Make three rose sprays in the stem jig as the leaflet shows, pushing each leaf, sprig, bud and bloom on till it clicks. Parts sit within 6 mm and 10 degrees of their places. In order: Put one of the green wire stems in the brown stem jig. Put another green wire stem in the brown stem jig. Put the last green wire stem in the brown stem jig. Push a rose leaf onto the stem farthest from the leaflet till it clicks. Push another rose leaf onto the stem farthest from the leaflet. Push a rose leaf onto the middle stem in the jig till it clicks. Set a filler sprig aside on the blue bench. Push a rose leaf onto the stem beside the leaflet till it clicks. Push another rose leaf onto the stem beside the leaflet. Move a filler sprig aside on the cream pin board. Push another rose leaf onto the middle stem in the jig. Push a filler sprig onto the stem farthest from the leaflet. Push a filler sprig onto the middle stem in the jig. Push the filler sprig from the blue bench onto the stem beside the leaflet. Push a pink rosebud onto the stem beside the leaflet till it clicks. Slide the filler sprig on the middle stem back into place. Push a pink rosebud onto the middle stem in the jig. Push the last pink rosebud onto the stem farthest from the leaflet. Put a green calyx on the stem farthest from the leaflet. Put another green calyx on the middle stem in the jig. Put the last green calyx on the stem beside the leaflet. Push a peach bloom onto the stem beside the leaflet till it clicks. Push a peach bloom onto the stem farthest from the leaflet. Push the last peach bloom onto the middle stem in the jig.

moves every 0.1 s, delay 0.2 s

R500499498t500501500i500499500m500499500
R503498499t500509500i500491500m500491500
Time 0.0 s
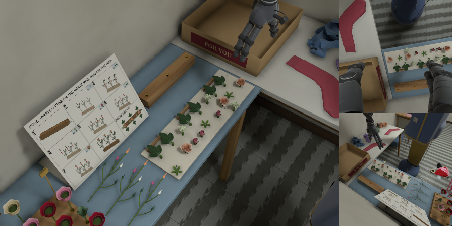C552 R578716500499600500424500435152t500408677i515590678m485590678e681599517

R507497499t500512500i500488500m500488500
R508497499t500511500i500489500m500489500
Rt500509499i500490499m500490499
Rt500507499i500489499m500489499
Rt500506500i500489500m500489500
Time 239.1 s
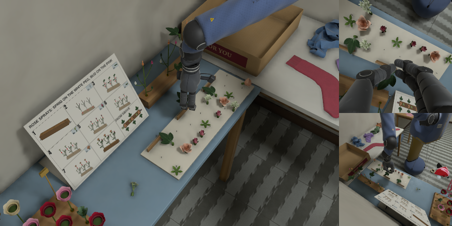C552 R517761473502600497473497404000t500490677i515506677m485510679e612617466

R485462531501506501500
R484462532501506501500e489493493
R484464532501506501500e485494492
R483465534501506502500e482496493
R483466536501505502500e480500494
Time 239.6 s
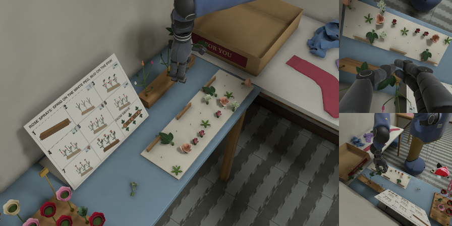C552 R508741490500600498462498407000t500490677i515506677m485510679e609611461

R483468538502506501500
R482473538502506501500
R480480539502506501500
R480488540501506502500
R482501539501506502500
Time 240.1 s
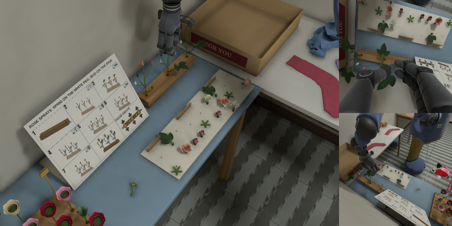C552 R497727510497600499453498412000t500490677i515506677m485510679e598611457

R483514537502505502500t500504498m500496498
R486528531503505501500i500499500m500495498
R490537523502506501500
R495534514502505502500
R498524507502503502500
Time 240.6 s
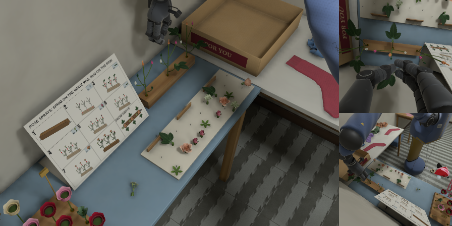C552 R488737527496600501444498417000t500491676i515506677m485510679e583625459

R500510501
hold
hold
hold
hold
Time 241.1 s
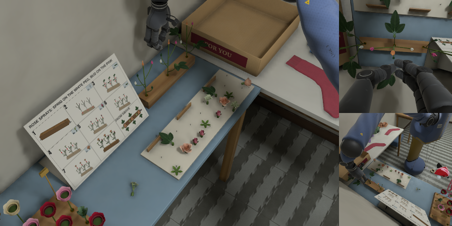C552 R487743529494600502442499419000t500491676i515506677m485510679e583629462

hold
hold
R503491497500499500500
R504483495500497500500t500502499m500496498
R506472492500494500500
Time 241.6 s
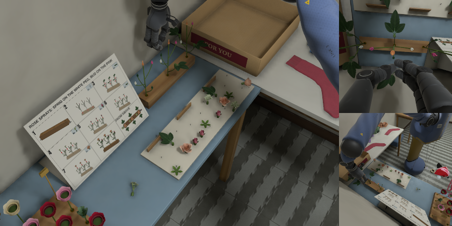C552 R487742529495600502443499418000t500491676i515506677m485509679e583629462

R509466489500492500500
R513465484500491500500m500497499
R516468479500491500500e512476491
R519476476499491500500
R521484473499491500500t500502500
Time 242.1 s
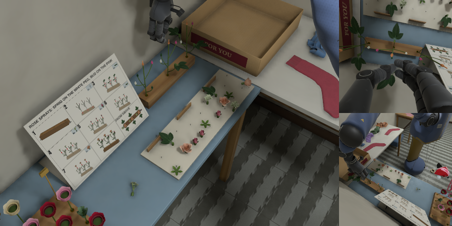C552 R492728523494600502454499411000t500490676i515506677m485509678e591616458

R522495471499490500500
R522502471500490499500i500501500
R522509471499491499500t500502499
R522514471499492499500
R522517472499492500500
